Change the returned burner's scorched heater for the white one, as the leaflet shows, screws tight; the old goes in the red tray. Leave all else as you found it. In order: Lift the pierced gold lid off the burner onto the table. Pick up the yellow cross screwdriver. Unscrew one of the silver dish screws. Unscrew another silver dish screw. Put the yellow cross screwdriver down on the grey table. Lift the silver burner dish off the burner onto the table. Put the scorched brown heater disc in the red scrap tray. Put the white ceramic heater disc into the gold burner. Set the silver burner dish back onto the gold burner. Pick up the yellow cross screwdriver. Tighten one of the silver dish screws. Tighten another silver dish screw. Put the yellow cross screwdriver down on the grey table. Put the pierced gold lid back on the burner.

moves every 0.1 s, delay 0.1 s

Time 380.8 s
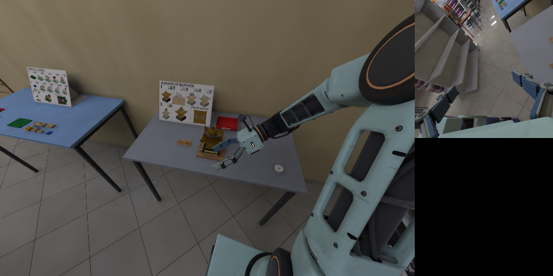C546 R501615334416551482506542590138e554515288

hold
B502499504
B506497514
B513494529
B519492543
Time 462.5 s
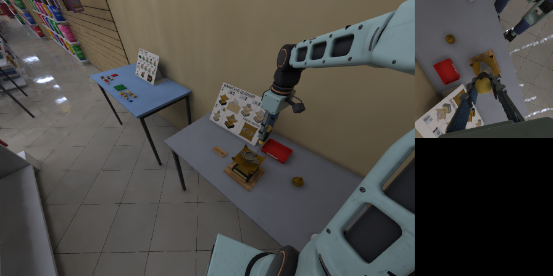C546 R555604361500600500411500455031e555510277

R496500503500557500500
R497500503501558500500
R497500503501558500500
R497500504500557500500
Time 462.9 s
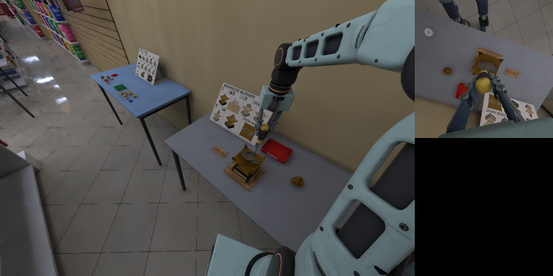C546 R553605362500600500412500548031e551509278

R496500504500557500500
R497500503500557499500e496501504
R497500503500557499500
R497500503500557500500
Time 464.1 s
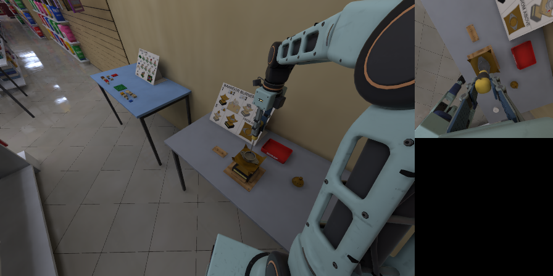C546 R549604365500600500580500561031e544510281

R500500500
hold
hold
R510500489
R520501480
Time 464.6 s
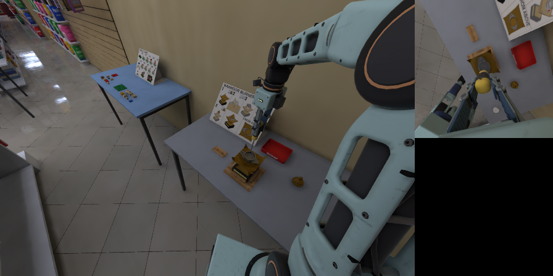C546 R550605365500600500580500560031e544509280

R519506481
R513513488
R506511495
hold
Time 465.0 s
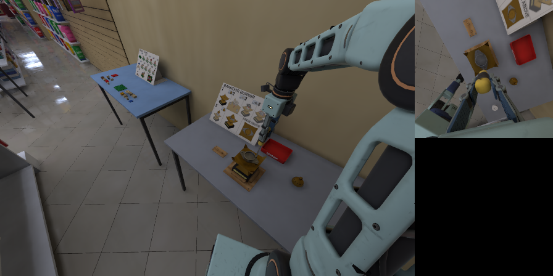C546 R557609358500600500580500560031e545508277

hold
hold
hold
R501503499
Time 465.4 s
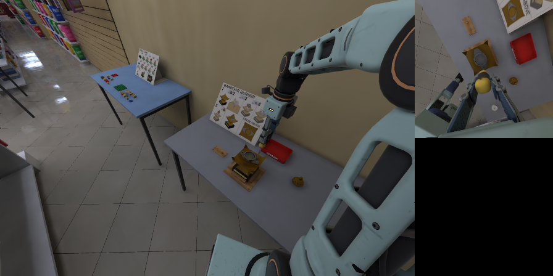C546 R557608358500600500580500560031e545508277

R502506498
R502508499
R501508500500496500500
R499506499500475500500
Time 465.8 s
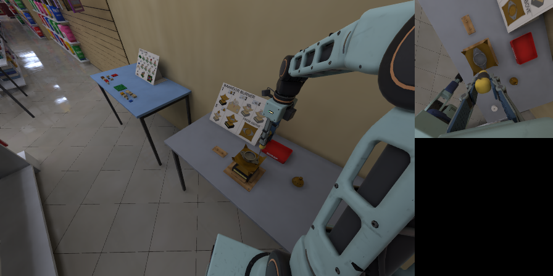C546 R558611358500600500578500562031e546508278

R499505499500453500500
R499505499499442501500
R499504500499440501500
R499504499499439501500e511501500
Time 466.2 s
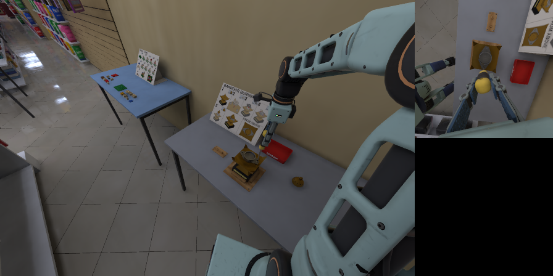C546 R557611358501600501512499599031e547508277

R499504498499440501500
R500504498499439501500
R500504499499439501500
R500504499498439500500
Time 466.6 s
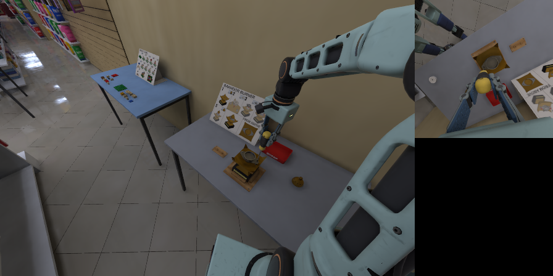C546 R558611358500600501430499572031e551509276

R500504499498439500500
R501504498499439501500
R502504498499440501500
R501504499499440500500
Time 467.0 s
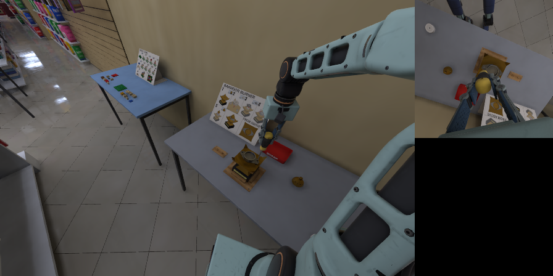C546 R558611357499600501400499490031e554509275

R501504500499439499500e513504502
R501504500499439499500
R502504500499439500500
R501504500499440500500
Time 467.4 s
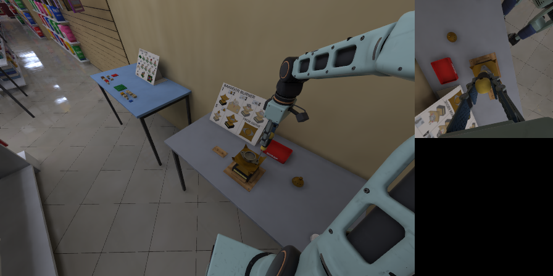C546 R558611357500600500446500416031e559510276

R501503501500439500500
R501503501500439500500
R501503501500439500500
R500503501500439500500e519507500
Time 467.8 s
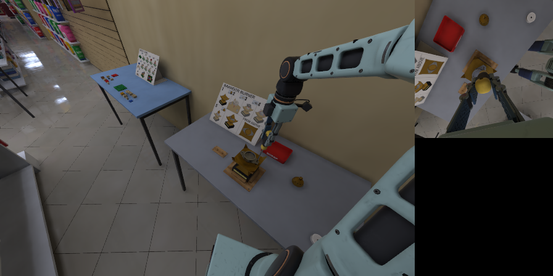C546 R558611358500600500532500405031e564512276

R500503501500443500500
R501503501500464500500
hold
hold
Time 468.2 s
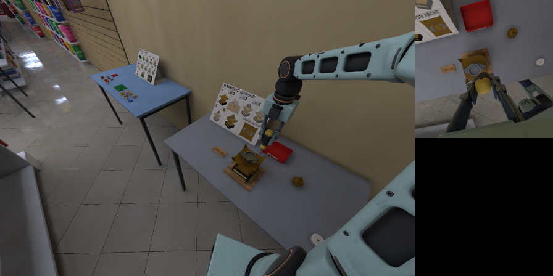C546 R558611358500600499576499435031e569514276

hold
R500499500501503500500
R500495500500509500500
R500494500500528500500
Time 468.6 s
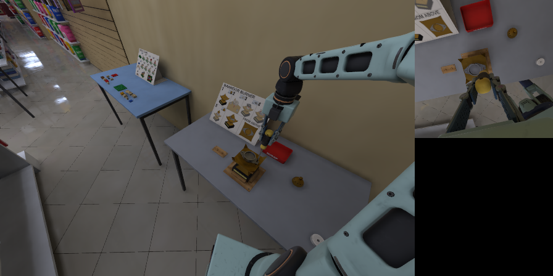C546 R558610358500600500572500431031e569513275

R500495499500548500500
R499498499500557499500
R499499499500559499500
R500500499500559499500
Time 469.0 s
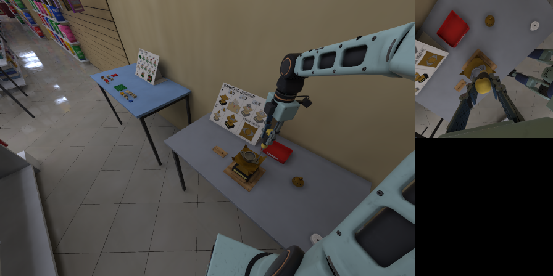C546 R558609357500600500491500400031e562511275

R500500499500559500500
R499500500500560500500
R499500501500559499500
R499500500500559499500e494498501
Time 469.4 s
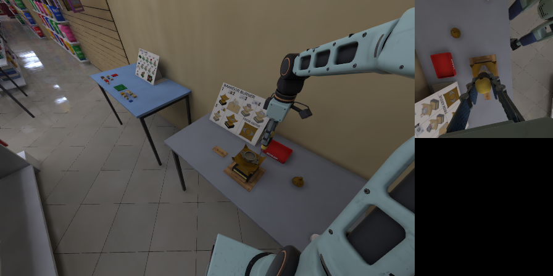C546 R558609357500600500417500444031e556509275

R499500500500559500500
R501500500500559500500
R500500501500559500500
R499500501500559499500
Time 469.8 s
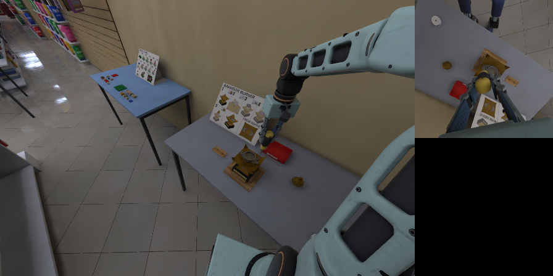C546 R557610357500600500402500518031e553509276

R500500500500559499500
R500500500500559499500
R501500500500559500500
R500500501501559500500
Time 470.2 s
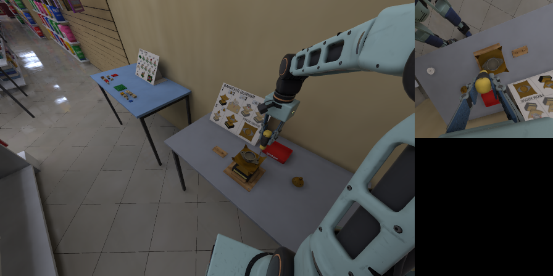C546 R558610358500600499452501588031e550509276

R500500500501560499500
R500500500500560499500
R501500500500559500500
R501500500500559500500
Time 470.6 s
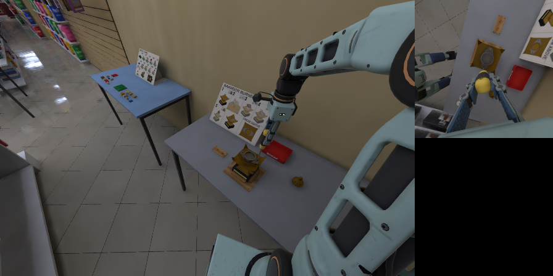C546 R558610358500600500538500592031e547508277

R501501500500555499500e498500500
R500504500500535499500
R500508500500509500500
R499506500500477501500
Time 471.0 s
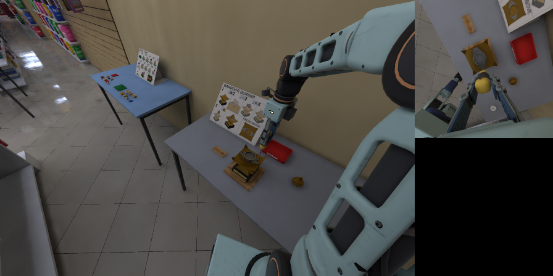C546 R558611358500600500576500566031e547509277

R500505499499453500500
R500504500499442500500
R500504500499439500500
R500504500499439501500
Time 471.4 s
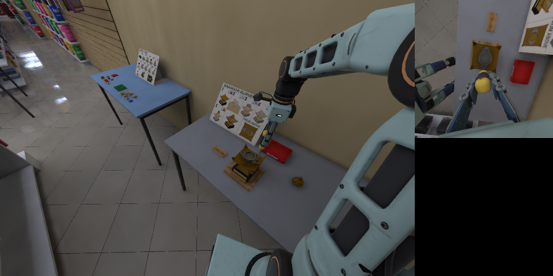C546 R558611358500600500501500600031e549509277

R500504499499439500500
R500504499500439500500
R500504499500439500500
R501504500499439501500
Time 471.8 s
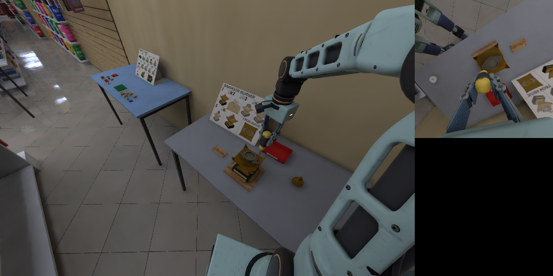C546 R557611358500600501430500571031e551509277

R501504500499439500500e512503501
R500504500499439500500
R500503499500439500500
R500503499500439501500
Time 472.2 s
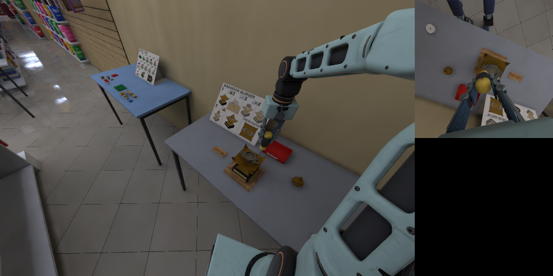C546 R557611358500600500401500490031e555509276

R501503500500439501500
R501503500499439500500
R500503500500439500500
R500503500500439500500e515504499
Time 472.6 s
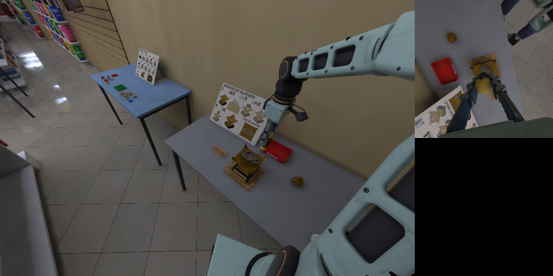C546 R558611357500600500456500410031e559510276

R501503500500439500500
R501503500499438501500
R501503500500439501500
R500503500500439501500
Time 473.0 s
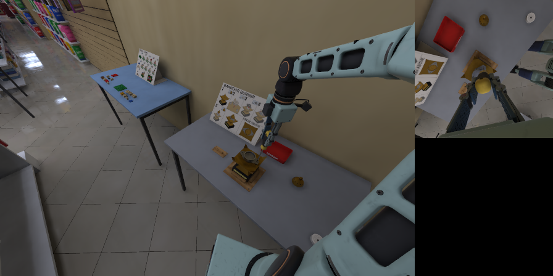C546 R558611357500600500533500405031e565512275

R500503501500443501500
R500503501500464500500
R501503500500487500500
R500503500
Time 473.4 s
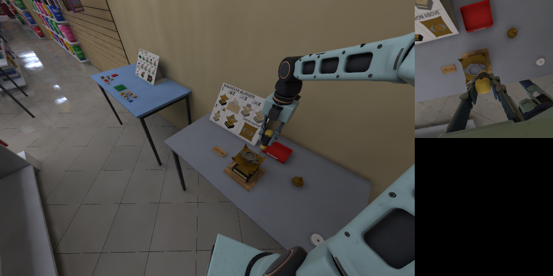C546 R558611358500600500576500435031e570514275

hold
R500502500
R501498500500502501500
R501495500500509501500
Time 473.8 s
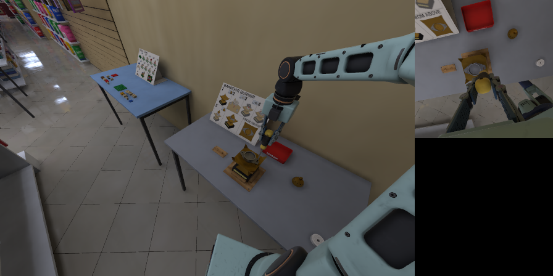C546 R558611357500600500576500435031e570514275

R500494500500528500500
R499495500500548499500e487495500
R499497500500557499500
R500500500500559500500
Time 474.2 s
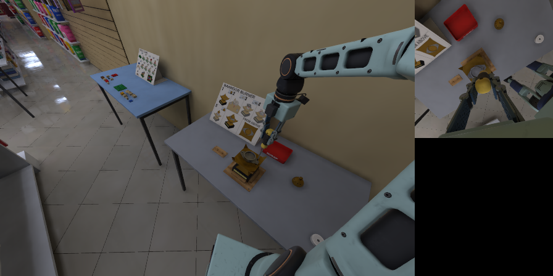C546 R558609357500600500513500401031e565512274

R500500500500559500500
R500500500500559500500
R500500500500560499500
R499500499500559500500
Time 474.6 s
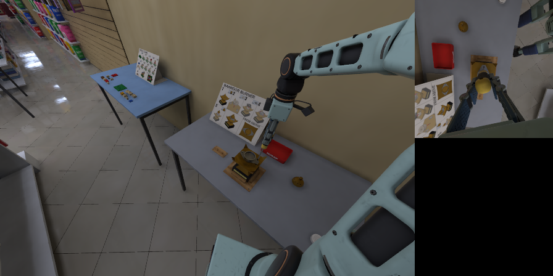C546 R558609357500600500440500420031e558510275

R499500500500559500500
R500500500500559500500
R500500501500559500500
R500500500500559499500
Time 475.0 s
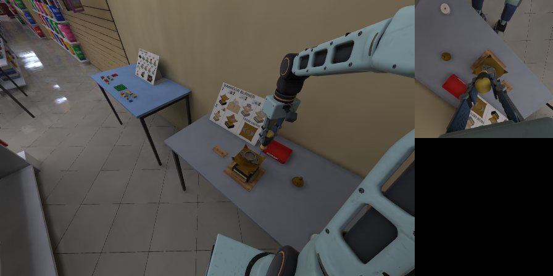C546 R558609357500600500400500496031e554509275

R500500500500559499500
R500500500500559500500
R500500501500560500500e497500502
R500500501500559500500
